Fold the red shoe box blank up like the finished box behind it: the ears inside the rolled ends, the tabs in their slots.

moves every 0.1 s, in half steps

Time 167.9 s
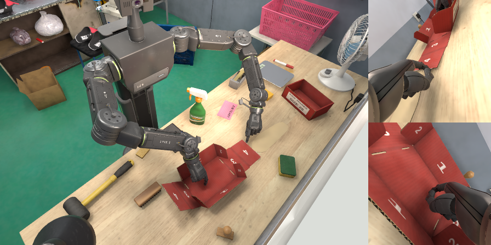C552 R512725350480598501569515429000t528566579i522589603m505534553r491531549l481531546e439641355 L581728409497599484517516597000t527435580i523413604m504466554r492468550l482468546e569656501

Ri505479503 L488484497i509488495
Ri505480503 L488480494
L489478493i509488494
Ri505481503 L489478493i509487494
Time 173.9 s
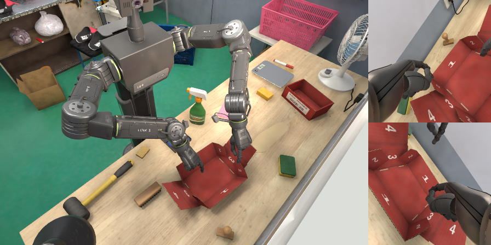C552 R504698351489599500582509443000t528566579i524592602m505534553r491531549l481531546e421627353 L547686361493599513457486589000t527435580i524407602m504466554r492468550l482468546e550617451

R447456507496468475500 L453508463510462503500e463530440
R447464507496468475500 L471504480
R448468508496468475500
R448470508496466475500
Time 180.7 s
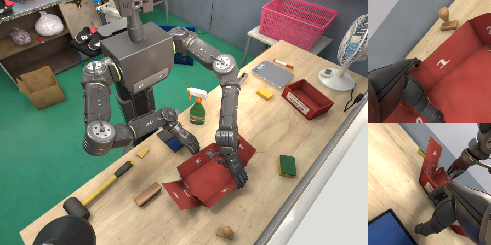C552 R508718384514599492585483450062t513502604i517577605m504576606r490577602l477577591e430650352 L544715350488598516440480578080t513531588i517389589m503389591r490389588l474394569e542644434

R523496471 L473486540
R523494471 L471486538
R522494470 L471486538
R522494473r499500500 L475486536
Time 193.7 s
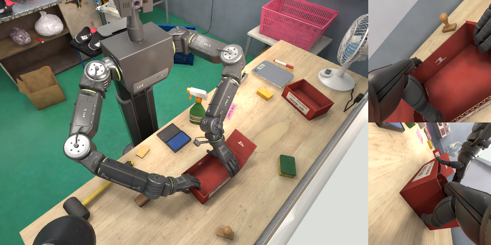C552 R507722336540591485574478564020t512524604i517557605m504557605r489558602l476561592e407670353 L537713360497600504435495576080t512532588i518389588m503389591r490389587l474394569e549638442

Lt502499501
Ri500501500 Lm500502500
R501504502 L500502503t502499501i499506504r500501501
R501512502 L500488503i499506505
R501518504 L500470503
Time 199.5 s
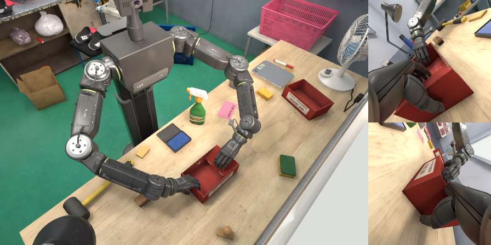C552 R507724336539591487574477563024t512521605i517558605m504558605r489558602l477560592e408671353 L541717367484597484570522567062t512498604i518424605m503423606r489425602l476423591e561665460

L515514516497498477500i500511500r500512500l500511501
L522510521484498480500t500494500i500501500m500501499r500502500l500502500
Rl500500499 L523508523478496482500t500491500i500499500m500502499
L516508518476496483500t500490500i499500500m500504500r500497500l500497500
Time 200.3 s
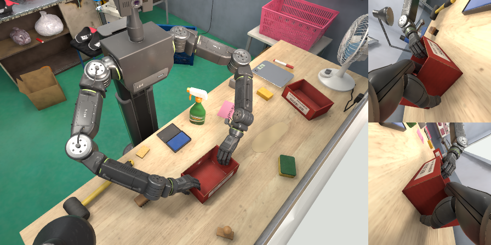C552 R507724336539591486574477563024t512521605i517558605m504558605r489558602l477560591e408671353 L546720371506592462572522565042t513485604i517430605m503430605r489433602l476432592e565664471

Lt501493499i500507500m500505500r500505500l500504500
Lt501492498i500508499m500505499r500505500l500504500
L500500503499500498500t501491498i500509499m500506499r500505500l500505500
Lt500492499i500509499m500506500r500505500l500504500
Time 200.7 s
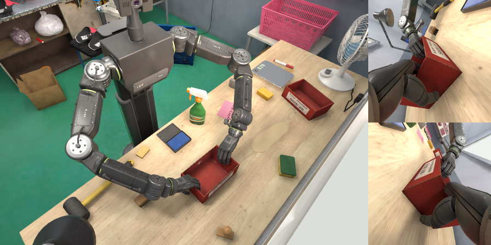C552 R507724336539591487574477563024t512521605i517558605m504558605r489558602l477560591e408671353 L546721371507592461573522565028t514477603i518437605m503435604r489437603l476436592e565664472

Lt500493499i500508499m500505500r500504500l501504500
L500500500t500492498i500508499m500505500r500505500l501504500
Lt500492497i500509498m500505499r500505500l500505500
Lt501492497i500509498m500505499r501504499
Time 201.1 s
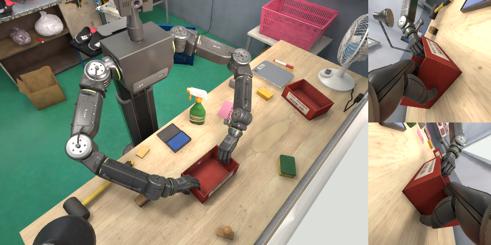C552 R507724336539591486574477563024t512521605i517558605m504558605r489558602l477560591e408671353 L546721371507592460573522565015t513470602i518442605m503441604r489442603l477442592e565664472

Lt501491497i499509498m500505499r501504499l500503500
Lt501490497i499509498r500504499
Lt501488496i499510498r500503499
Lt501486495i500511497m500505499r500503499
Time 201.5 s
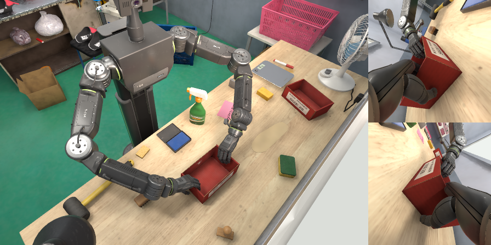C552 R507724336539591486574477563024t512521605i517558605m504558605r489558602l477560591e408671353 L546721371507592460573522565013t513469602i517444605m503443604r489443602l477444592e565664472

Lt502485494
Lt502483494i500512497m500506499
Lt502482492i500513496
Lt502481492i499514496m500507498r500504499l500502500
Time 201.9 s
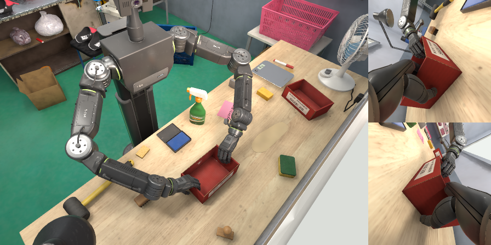C552 R507724336539591486574477563024t512521605i517558605m504558605r489558602l477560591e408671353 L546721371507592460573522565012t514469602i518444605m503444605r489443602l477444592e565664472

Lt502479491i499515496m500508498
Lt502478490i499516495
Lt503477489l501502500
Lt503476488i500517494m501509497r501504499
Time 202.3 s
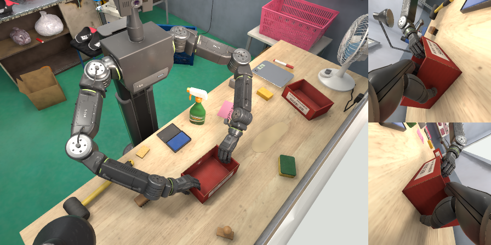C552 R507724336539591486574477563024t512521605i517558605m504558605r489558602l477560591e408671353 L546721371507592460573522565011t513468603i517445605m503445605r489444602l477444592e565664472

Lt503475487l501503499
Lt503474487i499517494m501509497
hold
hold
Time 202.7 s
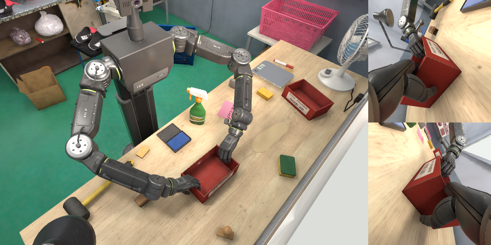C552 R507724336539591486574477563024t512521605i517558605m504558605r489558602l477560591e408671353 L546721371507592461573522565001t513465602i517452604m504450604r490447602l477445591e566664473

Lt503474486m500507498r500503499
Lm500507498r500503499l500502500
hold
L496500498t504478489i501510497m500506498
L496506498t503481491i501508498m500505498r500501500
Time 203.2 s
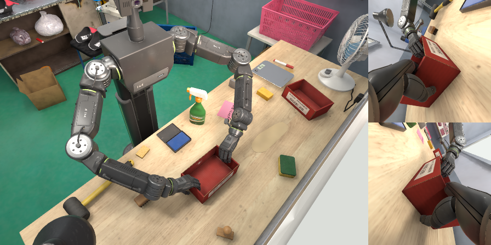C552 R507724336540591487574477563024t512521605i517558605m504558605r489558602l477560591e408671353 L546721371507592461573522565001t513465602i517452604m504450604r490448601l477445592e566664473

L496512498t503484492i500506498m500504498
L496518498497498500500t502485493
L496524498t503487494i500505498m500503498
L496528498499498498500t503488495i500504499m500503499
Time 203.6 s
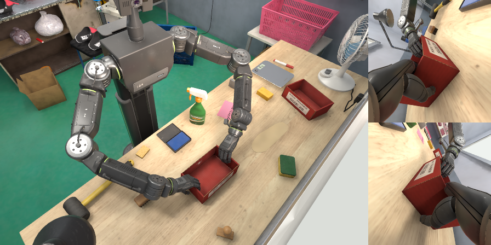C552 R507724336540591486574477563024t512521605i517558605m504558605r489558602l477560591e408671353 L546722371508591459572523565001t512464602i517451604m504450604r490447602l476445592e565665473

L496532498499500498500t504489496
L496530498499500498500
L496530498499500498500t503489496i500507497l500501500
Lt503489496
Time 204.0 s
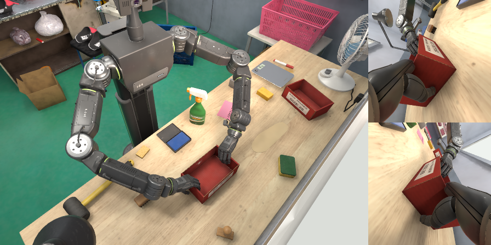C552 R507724336540591487574477563024t512521605i517558605m504558605r489558602l477560591e408671354 L546724371509590458572523565002t511465602i518452604m504450604r490447602l476445592e565667473

Lt503489496i500506498
L499528498
hold
L499528498
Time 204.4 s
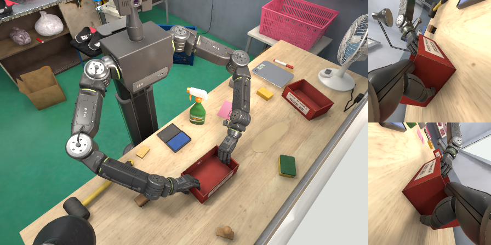C552 R507724336540591486574477563024t512521605i517558605m504558605r489558602l477560591e408672354 L546724371509591458572523565002t511465602i518452604m504450604r490448602l476444592e565667473

hold
L499526498t502495498i500503499m500501499r500501500
L499520498t501500500i500501500m500501500r500501500l500501500
L499514498t500501500i500499500m500499500r500499500l500499500
L499508498t500501500i500498500m500498500r500498500l500498500
L499504498t500502500i500497500m500497500r500497500l500497500
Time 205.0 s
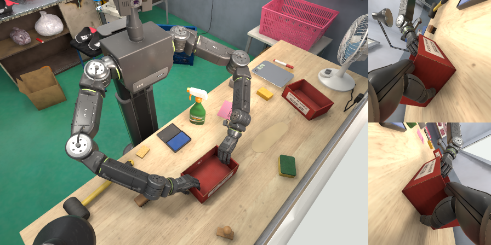C552 R507724336540591487574477563024t512521605i517558605m504558605r489558602l477560591e408672353 L546724371508591459572523565005t510468602i518451605m503449604r490447602l476443592e565667473

Lt500502500i500497500m500497500r500496500l500497500
L499498498t500505500i500495500m500495500r500495500l500495500
L499488498t501509501i500493500m500495500r500496500l501496500
L499476498t502509502m500495501r500497500
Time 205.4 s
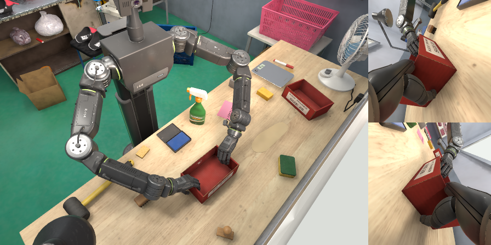C552 R507724336540591486574477563024t512521605i517558605m504558605r489558602l477560591e408671353 L546723371509591459573523565015t510473603i518445604m503444604r490442602l476438592e565666473

L500466500t502508502i500495501m500496501r500498500
L500470500t501505501e506476501
hold
L500492500t500502500
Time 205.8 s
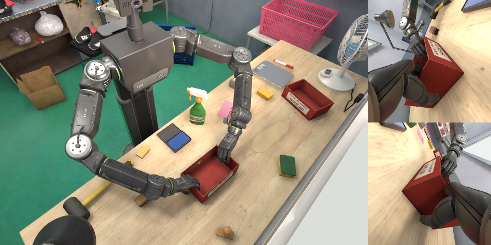C552 R507724336540591486574477563024t512521605i517558605m504558605r489558602l477560591e408671353 L546718371509590458573522565027t512480604i518440605m503440605r490440602l477438592e566662473

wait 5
L501502502
hold
hold
hold
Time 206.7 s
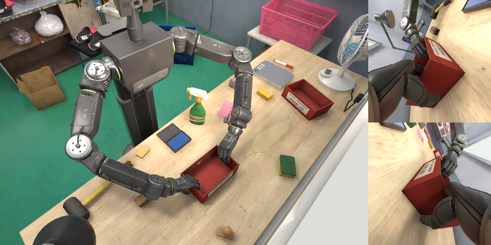C552 R507724336540591486574477563024t512521605i517558605m504558605r489558602l477560591e408671353 L546718371509590458573522565029t512481604i518440605m503440605r490440602l477438592e566662474

R500506503 L500516500
R497502505497498500500 L499530498
R497502505 L499540498500502500500
Rt500503500i500498500m500498500r500497500l500497500 L499538498
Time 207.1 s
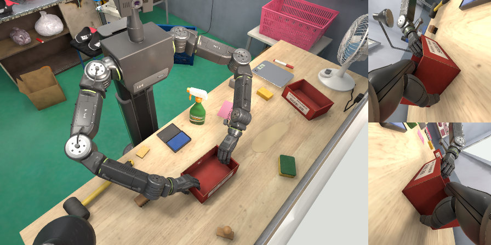C552 R506724336540591486573477564024t512521605i517558605m504558605r489558602l477560591e407671353 L546722371509591458573522565029t512481604i518440605m503440605r490440602l477438592e566665473

R497500502t500505500i500495500m500495500r500495500l500495500 L498526501
R497498502t500505500r500495500
Rt500505500i500495500m500495500r500495500l500495500
Rt500505500i500495500m500495500r500495500l500495500
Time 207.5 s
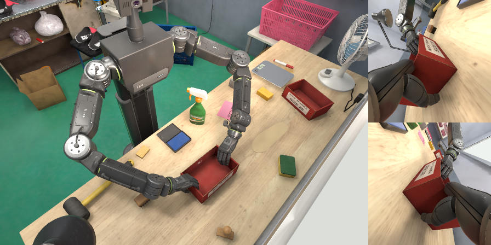C552 R506723337540591486573478564014t512526605i517553605m504553605r489553602l477555591e407671353 L546724371508591459573523565029t512481604i518440605m503440605r490440602l477438592e565667473

Rt500505500i500495500m500495500r500495500
Rt500505500i500495500m500495500r501500500l500501500
Rt500505500i500495500m500495500r500501500
R500502500t500501500i500495500m500500499
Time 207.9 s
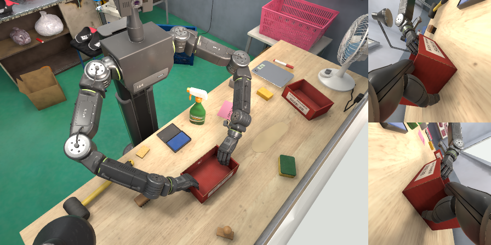C552 R506723337540591486573478564004t512531605i517548606m504548606r490551603l477554591e407671353 L546724371508591459573523565029t512481604i518440605m503440605r490440602l477438592e565667473

R500506500t501505498i500497499m500498499r500499499
R500512500t501513495i500493497m500496498r500497499e507500499
R500516500t502520491i500490495m500493497l500499500
R500522500t503520491i499489495m500493497
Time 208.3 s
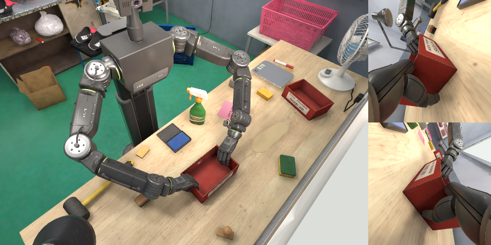C552 R506724337540590486573478564002t512532604i518547606m504548606r489550602l477555591e407671353 L546724371508591459573523565029t512481604i518440605m503440605r490440602l477438592e565667472

R500526500m500493497r501497499
R500530500
R500530500
R500530500
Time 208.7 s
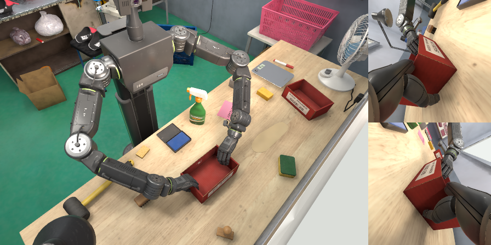C552 R506724337540591486573477564001t512534604i517547605m503548605r490551602l476554592e408671353 L546724371508591459573523565029t512481604i518440605m503440605r490440602l477438592e565667472

hold
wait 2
R500522500t502510497i500494498m500497499r500499500
R500514500t501500500i500499500m500499500r500499500
R500504500t500499500i500501500m500501500r500501500l500501500
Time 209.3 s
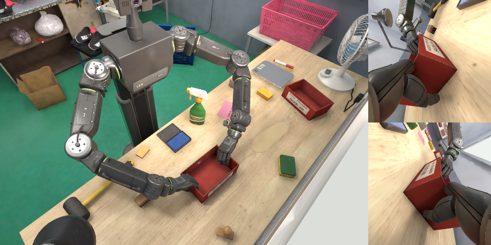C552 R506724337539591487573477564003t511533604i517547606m503549606r490551602l476554592e408671353 L546724371508591459573523565029t512481604i518440605m503440605r490440602l477438592e565667472

R502498499t500499500i500502500m500502500r500502500l500502500
R502498499t500498500r500503500l500503500
R500498500t500498500i500502500m500503500r500503500l500504500
Rt501491500i500509499m500507499r500508500l500508500 L501506502
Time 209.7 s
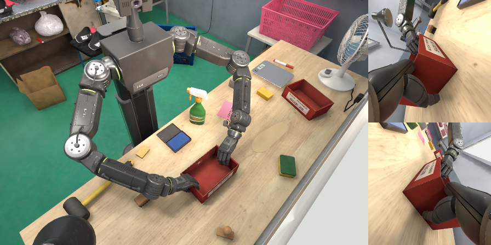C552 R506723337540591486573478564007t511530604i517550606m503551606r490554602l476557592e407671353 L546724371508591459573523565029t512481604i518440605m503440605r490440602l477438592e565667472

R501496502t501497500i500503500m500501500r500501500l500501500 L502496503t501502500i500498500m500498500r500498500l500498500
R501474502501500502500t501493500i501506500m501505500r500505500l500505500 L502472503500500500500
R501448502502500503500t501497500i501502500m501502500r500502500l500502500 L501446502501500502500t500503500i500497500m500498500r500498500l500498500
R500424503507500505500t501491501i501507500m500508500r500508500l501507500 L498424501505500503500t500503500i499497500m500497500r500497500l500497500e509452495
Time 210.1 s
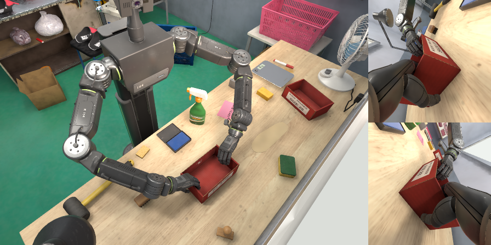C552 R506720336539591487574478564020t512524604i517556605m503556606r490559603l476563592e406669353 L546720370508591460573523565032t513483604i518438606m503438605r490438602l477436592e566664473

R500412503510502510500t500497500i500502500m500502500r500502500l500502500e506450488 L498412501509498508500e507444492
R497404500516506513500t500493500i500506500m500506500r500506500l500506500e513444487 L501404504516494513500t500505500i500495500m500495500r500495500l500495500
R493400495519512518500t500498500i500501500m500501500r500501500l500502500 L505400506521488517500t500502500i500498500m500498500r500498500l500498500
R480402491522518521500t500493500i500506500m500506500r500506500l500507500 L513400520522482518500t500507500i500493500m500493500r500493500l500494500
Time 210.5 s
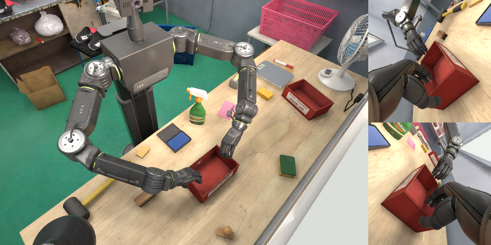C552 R506705336532594493577478560032t512517604i517562605m503562606r490565603l477569592e407660351 L547705371503594467569522569041t513487604i518434606m503434605r490433602l477431592e567654473

R464404483522524521500t500498500i500502500m500502500r500502500l500502500 L523404535524476517500t500502500i500498500m500498500r500498500l500498500
R447410478519528521500t500493500i500507500m500507500r500507499l500506500 L531410552521472517500t500507500i500493500m500494500r500493500l500494499
R436416474518532519500t500498500i500502500m500501500r500502499l500501500 L536416561521468517500t500502500i500498500m500499500r500498500l500499500
R429422472516534518500t500493500i500506500m500506500r500506500l500505499e457452504 L538420567520466515500t500507500i500493500m500493500r500493500l501496500e506446559
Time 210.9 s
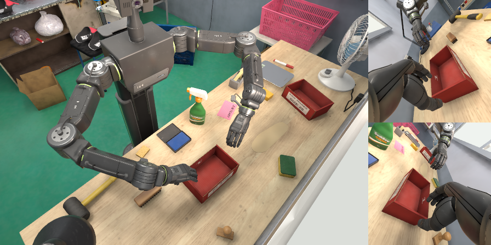C552 R499691333521598499586482547041t512513605i518566605m503567606r490569602l477574592e402651350 L550691377498597478558519579050t512492604i518429606m503429605r489428602l477427592e569644479

R431428471515532516500t500490500i500510500m500510500r500510500l500508497 L539428566518468514500t500511500i500490500m500489500r500490500l501494498
R450450479509522511500t500485500i500515500m500515500r500515500l500512495 L527450547515478509500t500515499i500486499m500484500r500486500l500489496
R474474490505512506500t500483499i500514500m500517499r500514500l500513493 Lt500512499r500491500l499490496
Ri500508500r500508500l500508496 L505494509i500494499r500494500l499493497
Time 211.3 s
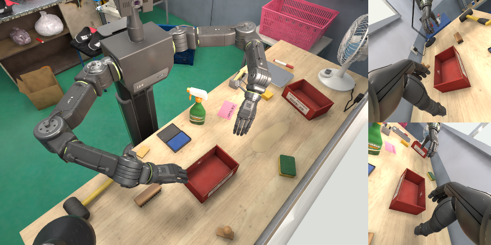C552 R488680329513599504594486530072t512497605i518582606m503582606r490584602l477586587e396645351 L556679387494599487542514590080t512507604i518415605m503414606r489415602l477416588e569637487

R499498498i500506499r500504500l500502499 Lr500497500
Rm500502500l500499501
hold
L498498504
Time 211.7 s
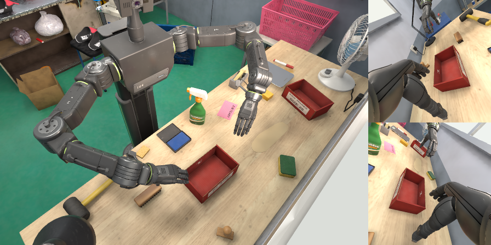C552 R488679328513599504595487529081t512491604i518588605m503588605r490588602l477588586e396645351 L557680387494599488542514590080t512509604i518412605m503412605r489412602l476413587e569637487

hold
R497500502 L498496504
R497500502
hold
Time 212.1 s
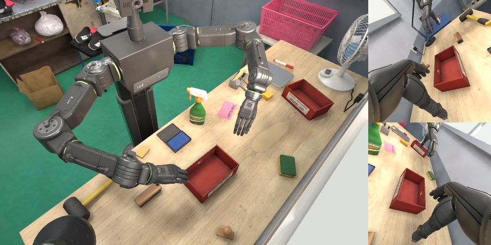C552 R488679328513599504595486529081t512491604i518588605m503588605r490588602l477587586e396645351 L556679388494599488542514590080t512509604i518412605m503412605r489412602l476413587e569637487

hold
hold
hold
hold
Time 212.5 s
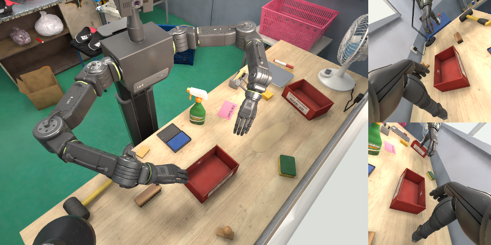C552 R488679328513599504595486529081t512491604i518588605m503588605r490588602l477587586e395645351 L556679388494599488542514590080t512509604i518412605m503412605r489412602l476413587e569637488

hold
hold
hold
hold
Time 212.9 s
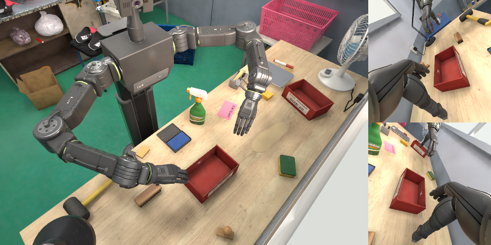C552 R488679328513599504595486529081t512491604i518588605m503588605r490588602l477587586e396645351 L556679388494599488542514590080t512509604i518412605m503412605r489412602l476413587e569637488

done
